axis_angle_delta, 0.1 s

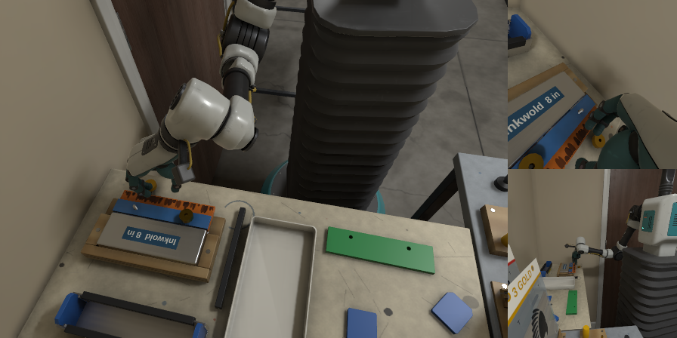R 392 -452 74, 0 0 -100, 10 -100 0, 38, tips 15 20 124, 24 73 125, 6 73 125, -10 40 66, -21 39 60. Base. Camera 709 -241 610, -57 -5 -82, -6 100 -2

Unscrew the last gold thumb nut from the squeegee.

position: 3.4 4.0 0.3; rotation: 0.00 0.01 -1.00 3.6; gripper: 3.8; thumb: 0.0 0.0 0.0; index: 0.0 0.1 0.0; middle: 0.0 0.0 0.0; ring: 0.0 0.0 -0.1; little: 0.0 0.0 0.0
base: 0.0 0.0 0.0
